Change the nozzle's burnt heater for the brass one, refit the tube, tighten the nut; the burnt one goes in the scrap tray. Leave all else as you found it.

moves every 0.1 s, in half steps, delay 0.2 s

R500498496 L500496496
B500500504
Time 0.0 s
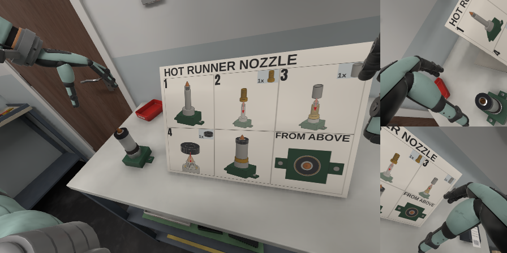C541 R538525276500600500564500577081t513490603i518589604m503590605e579487207 L436532330500600500436500423081t513510603i518411604m503410605e378537281 E541527

B500500514
R500496498 B500500527
B500500540
B500500551
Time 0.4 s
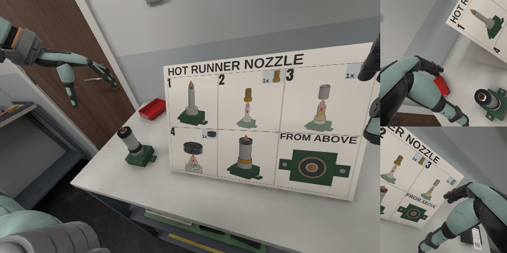C541 R538525276500600500564500577081t513490603i518589604m503590605e579487206 L436532330500600500436500423081t513510603i518411604m503410605e378537282 E541527

B500500560
B500500567
B500500571
B500500573
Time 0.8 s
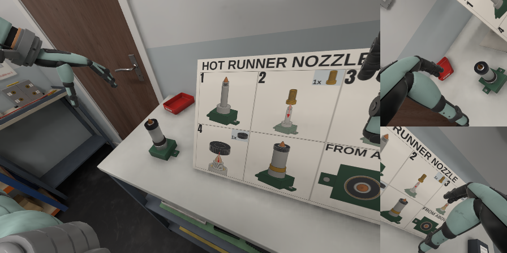C541 R538525276500600500564500577081t513490603i518589604m503590605e579487205 L436532330500600500436500423081t513510603i518411604m503410605e380537284 E541527

B500500571
B500500567
B500500561
B500500551
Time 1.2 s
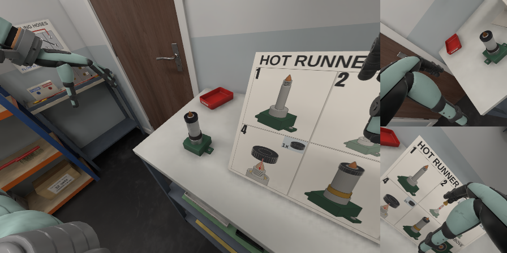C541 R538525276500600500564500577081t513490603i518589604m503590605e579487205 L436532330500600500436500423081t513510603i518411604m503410605e380537284 E541527

B500500540
B500500528
B500500515
hold
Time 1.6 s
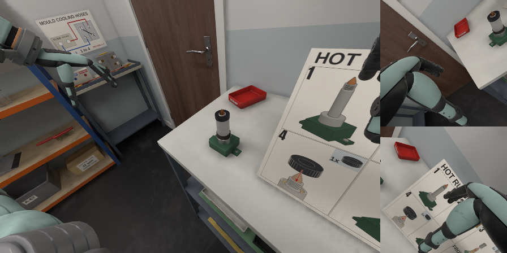C541 R539525276500600500564500577081t513490603i518589604m503590605e579487206 L436532330500600500436500423081t513510603i518411604m503410605e379537282 E541527

hold
hold
hold
hold
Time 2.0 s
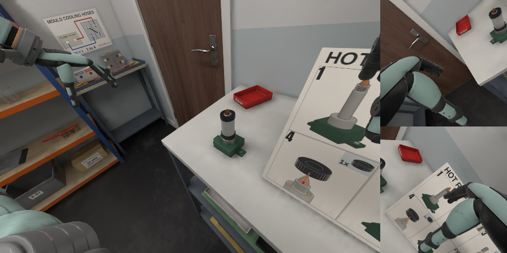C541 R539525276500600500564500577081t513490603i518589604m503590605e579487208 L436532330500600500436500423081t513510603i518411604m503410605e378537281 E541527

hold
L502498498500500498500
L506502500498502496500
L508506500496502492500e504516514
L512508502494502488500e504526520
L516512504492504486500e506530524
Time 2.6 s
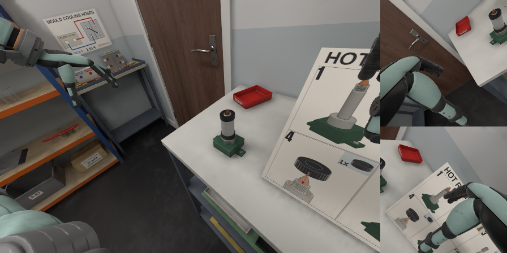C541 R538525276500600500564500577081t513490603i518589604m503590605e579487208 L437532330502600499435500424081t513510603i518411604m503410605e378538281 E541527

L522514504490504486500e508530526
L530514504490506484500e512532530
L536514506490508482500e516532534
L542512505488510482500e521536540
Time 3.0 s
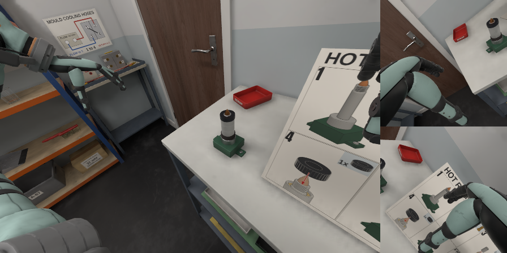C541 R539525276500600500564500577081t513490603i518589604m503590605e579487208 L441536331511599492434502425081t513510603i518411604m503410605e379544286 E541527

L548510503486512482500e527536546
L556508501486512482500e531532548
Re500500502 L564502499486514482500e537528550
Re500500502 L568496495488516484500e543522551
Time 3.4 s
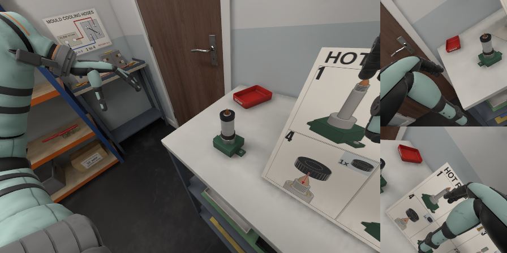C541 R538525276500600500564500577081t513490603i518589604m503590605e579487207 L450539333523595481429504430081t513510603i518411604m503410605e383552295 E541527

L572492491488516486500e547518551
L574490489488516488500e551508551
L574488489492518492500e551508549
L574492489498522494500e557500549
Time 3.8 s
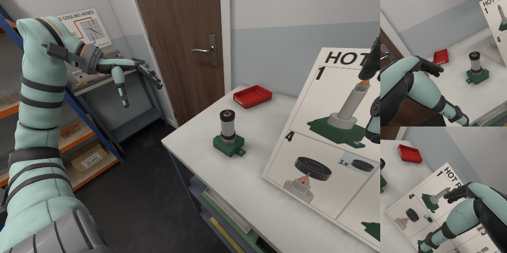C541 R538525276500600500564500577081t513490603i518589604m503590605e579487207 L466539332531590468421505438081t513510603i518411604m503410605e392556306 E541527

L576500491506526498500e559500547
L578506493514528500500e557494541
L578512493518530502500e559492539
L574514493522532504500e556490535
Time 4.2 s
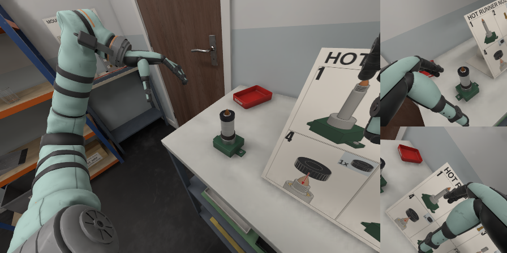C541 R538525276500600500564500577081t513490603i518589604m503590605e579487207 L482538330527588461412506453081t513510603i518411604m503410605e404555316 E541527

L570514491526530506500e556486531
L566510489526528506500e556480527
L560508487526528506500e548478521
L552508487526526506500e540474515
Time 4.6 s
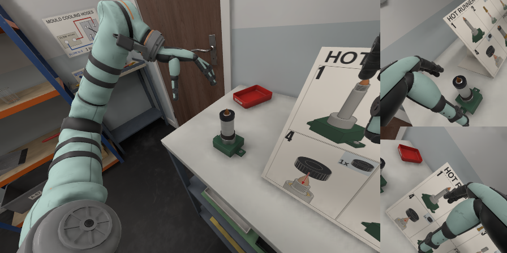C541 R538525276500600500564500577081t513490603i518589604m503590605e578487207 L498542330515594470403508476081t513510603i518411604m503410605e416551324 E541527

L544504487524522506500e534474512
L536502490520518504500e532478510
L530502492518516504500e530480508
L524500494516512504500e524484506
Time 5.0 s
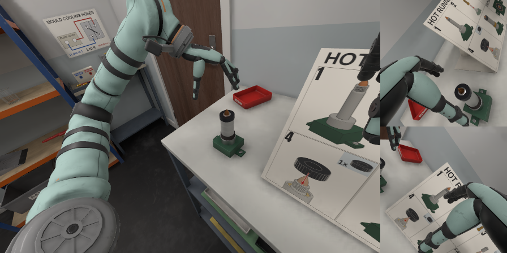C541 R538525276500600500564500577081t513490603i518589604m503590605e578487207 L510545328505599487400504497081t513510603i518411604m503410605e426544328 E541527

L516498494512510504500e514482502
L510498494508506502500
L506498496504502500500
L502498498502502500500
